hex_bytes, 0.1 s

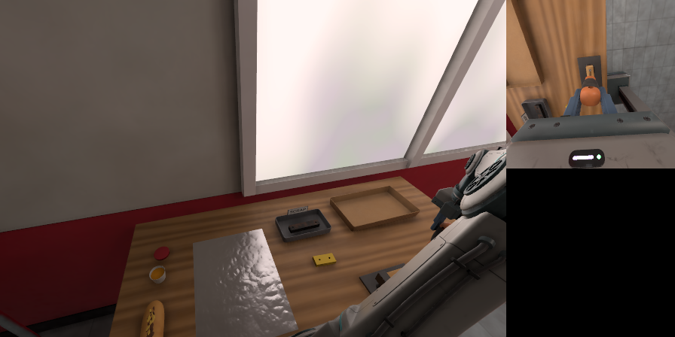R 544 502 399, 0 100 -2, 25 -1 -97, 32. Base. Camera 769, 0 57 82, 100 0 0

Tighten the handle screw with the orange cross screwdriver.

80A802829800800800FFF800800800
